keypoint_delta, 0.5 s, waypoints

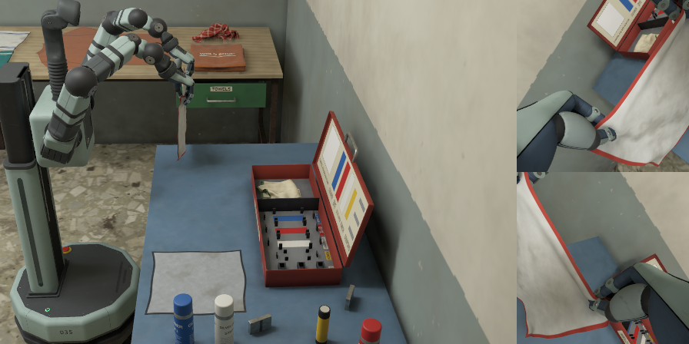R -225 857 1879, 0 100 1, 96 0 28, 0, tips 12 37 104, 19 42 105, 4 39 106, -10 38 102. L -242 856 2067, 1 100 -1, -99 1 13, 0, tips 10 -35 104, 18 -41 105, 2 -39 106, -11 -38 102. Base. Camera 1132, 1 52 86, 100 -3 0

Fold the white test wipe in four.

R501501494499499501499500501t504523489i497484492m500493495r500501500 L501500496500501501500501501t505475488i498515493m502507496r500500500 B500506500
